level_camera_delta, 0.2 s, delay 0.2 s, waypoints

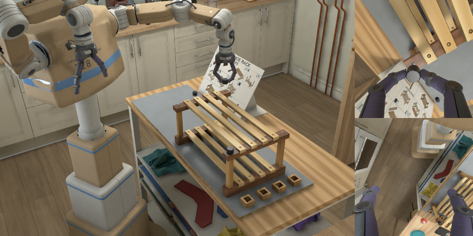R -337 633 1283, 0 100 0, 54 0 84, 126, tips 0 -74 146, 0 74 147. L 184 875 1728, 0 100 0, -100 0 4, 20, tips 0 18 145, 0 -19 146. Base. Camera 1161, -3 53 85, 100 5 0

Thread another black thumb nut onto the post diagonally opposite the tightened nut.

R506502494501500500500i500500500 L503503495501500500485t500470483i500545471 B500500500
